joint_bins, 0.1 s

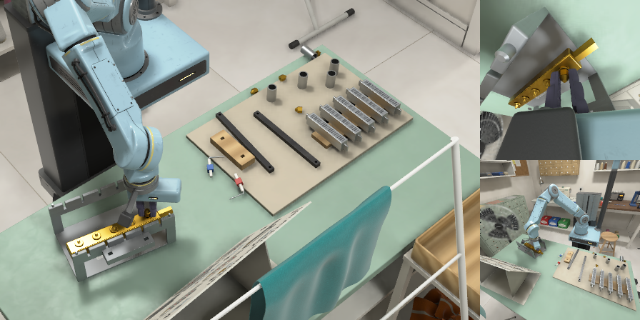R joints 53 45 38 94 -50 61 -156, 542 -262 49, 0 0 -100, 68 73 0, 13. Torso joints 517. Camera 1408 -803 1369, -48 45 -75, 66 75 3

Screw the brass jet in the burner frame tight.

128 128 128 128 128 128 128 0 128
